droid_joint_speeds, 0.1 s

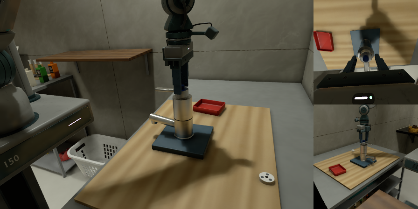R joints -28 30 7 102 -4 49 34, 486 275 199, -1 0 -100, 3 -100 0, 56. Torso joints 584. Base. Camera 681 -249 392, -43 81 -40, 90 43 -10

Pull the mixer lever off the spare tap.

[0.01, 0.08, -0.01, 0.02, -0.01, -0.09, -0.01, 0.49, 0.000, 0.000, 0.000, 0.00]
